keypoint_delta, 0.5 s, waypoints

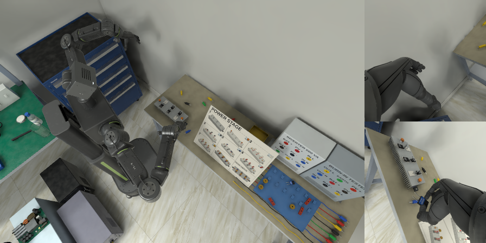R -88 1093 518, 12 99 -4, 26 1 97, 8, tips 15 24 90, 15 53 92, 5 37 54, -8 35 48, -18 34 44. L -385 899 1052, 0 100 0, -82 0 -57, 81, tips 13 10 103, 18 -89 104, 3 -90 105, -11 -90 102, -24 -88 86. Base. Camera 1211, -6 88 47, 100 7 0

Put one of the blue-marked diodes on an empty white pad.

R500500500502500508498500492t499502499i501496499m500500500r500500500l501499501 L501499500499501501499501501 B498544494
